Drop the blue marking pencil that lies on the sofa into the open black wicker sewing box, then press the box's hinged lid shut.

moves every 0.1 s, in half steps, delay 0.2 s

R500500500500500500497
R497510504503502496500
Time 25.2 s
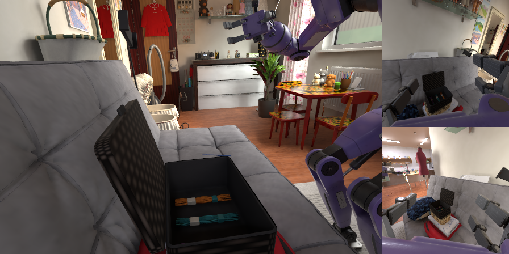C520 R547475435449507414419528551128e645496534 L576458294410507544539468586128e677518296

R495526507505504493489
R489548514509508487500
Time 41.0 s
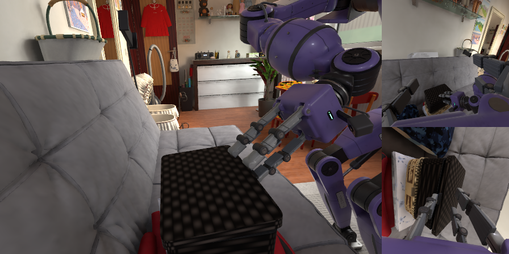C520 R526544327422556472443418493041e551478419 L576458294410507544539468586128e677518296

R500506498e500486490
R500508500e500486490
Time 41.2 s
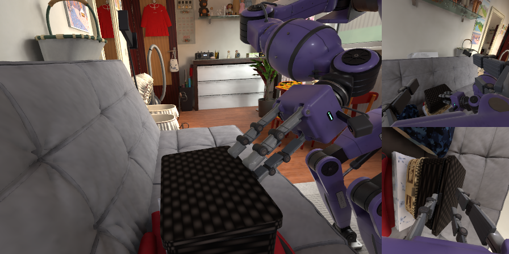C520 R526545327422556472443418492041e551477418 L576458294410507544539468586128e677518296

R500506500e500486490
R500508500e500488490
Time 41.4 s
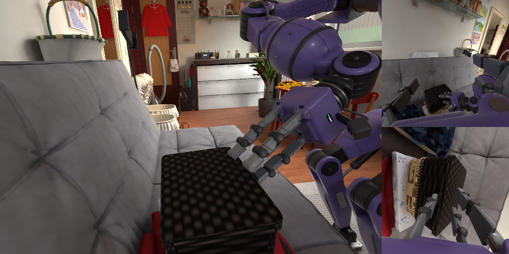C520 R526546327422556472443418492041e551475417 L576458294410507544539468586128e677518296

R500506500e500486490
R500506500e500484492
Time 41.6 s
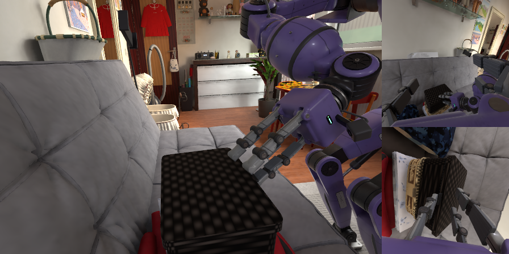C520 R526546327422556472443418492041e551474416 L576458294410507544539468586128e677518296

R500506500e502486490
R500508500e502492490
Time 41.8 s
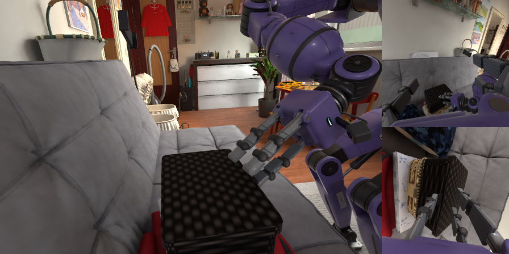C520 R526547327422556472443418492041e551472415 L576458294410507544539468586128e677518296

R500510500e501496492
R502512500e503500494
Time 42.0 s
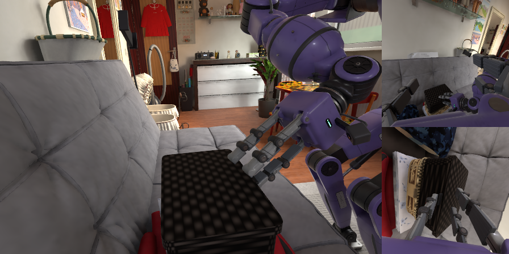C520 R526548327422556472443418493041e551471414 L576458294410507544539468586128e677518296

R500510500e503500494
R500510500e503500494
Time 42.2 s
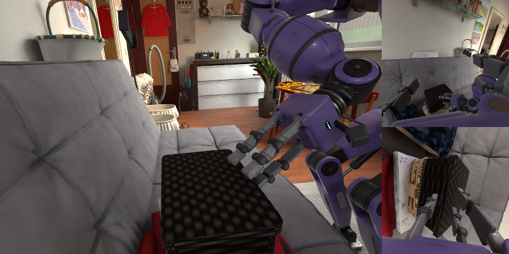C520 R526549327422557472443418493041e552471413 L576458294410507544539468586128e677518296

R500510500e503500494
R500512500e503500494
